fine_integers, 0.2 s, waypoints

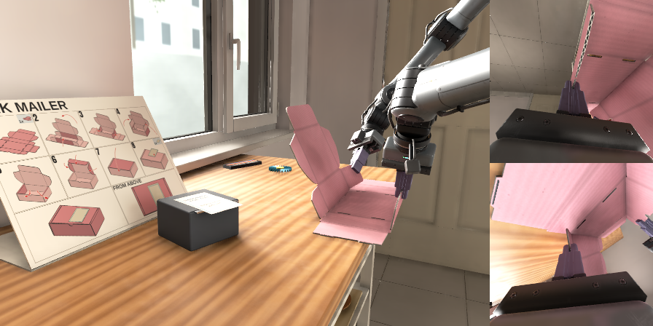R 405 -141 797, 11 76 -63, -80 45 40, 2. L 244 82 805, 11 -41 -90, 99 4 11, 2. Base. Camera 135 974 1034, 49 -85 -20, -87 -50 0
40468,-14138,79659,-10554,22434,9777,172,24448,8205,80456,19161,19588,-3117,244,0,0,0

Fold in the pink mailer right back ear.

40675,-13761,79526,-9536,24167,9871,35,24631,8172,80359,19315,19743,-3561,0,-5,-1,1
